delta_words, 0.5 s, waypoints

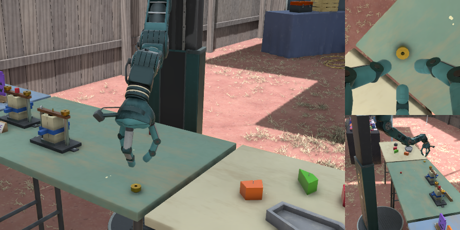R -87 455 986, 0 100 0, 28 0 96, 37, tips 0 -26 152, 24 14 152, -23 13 152. Base. Camera 555, 1 32 95, 100 -2 0

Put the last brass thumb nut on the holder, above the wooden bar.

R left 1 down 65 ccw 1 open 1t500500500i500500499m500500500 B500500500
